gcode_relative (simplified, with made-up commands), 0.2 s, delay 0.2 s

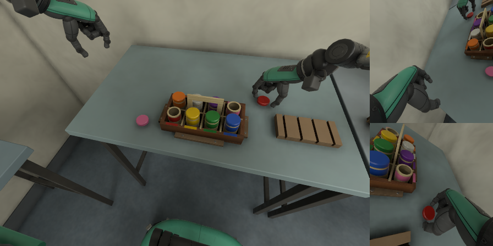R 587 -124 20, -1 1 -100, 51 86 0, 30, tips 15 16 125, 15 78 125, 6 43 74, -10 40 66, -21 39 60. L 520 379 188, 10 15 -98, -81 58 1, 30, tips 15 -16 125, 15 -78 126, 7 -44 74, -10 -41 66, -21 -39 60. Base. Camera 159 20 429, 55 18 -81, 24 -97 -5

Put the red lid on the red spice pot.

T1 G91 G1 X0.0 Y0.0 Z0.0 A0.0 B0.0 C0.0 S22.3
T1 M100 (thumb) -0.1 6.2 0.0
T1 M100 (index) -0.2 -4.8 0.2
T2 G91 G1 X0.0 Y0.0 Z0.0 A0.0 B0.0 C0.0 S31.0
